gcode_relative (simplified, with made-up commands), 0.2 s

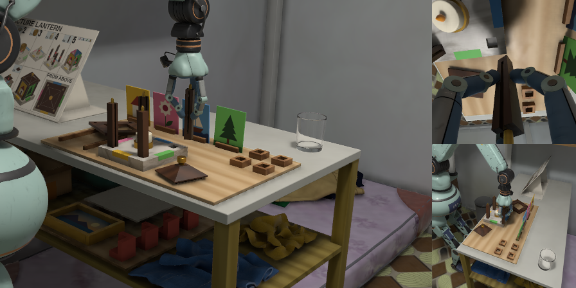R 483 -69 906, -1 -4 -100, 79 -61 2, 18, tips 0 -14 146, 15 8 146, -16 10 146. Base. Camera -636 -1018 1298, 76 58 -30, 62 -78 4

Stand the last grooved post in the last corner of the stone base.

G91 G1 X-7.2 Y10.3 Z0.2 A-0.4 B-0.8 C-8.4 S3.0
M100 (index) -0.2 1.7 1.0
